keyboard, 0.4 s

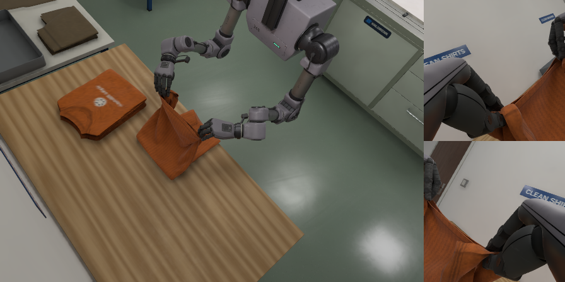R -16 1115 935, 2 75 -67, -16 -65 -74, 0, tips 15 36 125, 21 49 125, 5 48 126, -11 47 122, -28 48 109. L 140 1115 756, -66 74 9, 75 66 5, 0, tips 15 -37 125, 21 -51 126, 5 -51 126, -11 -47 121, -28 -48 109. Base. Camera 1362, 14 84 53, 99 -16 0

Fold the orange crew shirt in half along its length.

R> d33 f37 w29 k4 j2 L> d33 f37 w29 k1 j4
